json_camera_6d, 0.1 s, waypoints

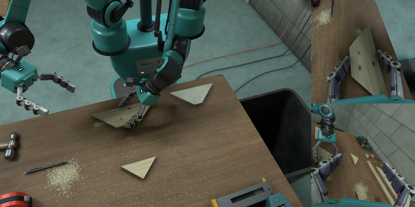R -263 -6 691, 86 50 2, -29 54 -79, 116. L -112 41 927, -61 59 52, -29 -79 55, 82. Camera 803, 0 -57 -82
{"right": {"position": [-0.263, -0.006, 0.691], "rotation": [0.408, -0.677, -0.612, -0.294, 0.537, -0.791], "gripper": 0.116}, "left": {"position": [-0.112, 0.041, 0.927], "rotation": [-0.733, -0.182, -0.656, -0.293, -0.785, 0.545], "gripper": 0.082}}

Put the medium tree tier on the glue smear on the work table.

{"right": {"position": [-0.263, -0.006, 0.691], "rotation": [0.408, -0.678, -0.611, -0.294, 0.536, -0.791], "gripper": 0.116}, "left": {"position": [-0.112, 0.041, 0.927], "rotation": [-0.733, -0.185, -0.655, -0.292, -0.784, 0.548], "gripper": 0.094}}
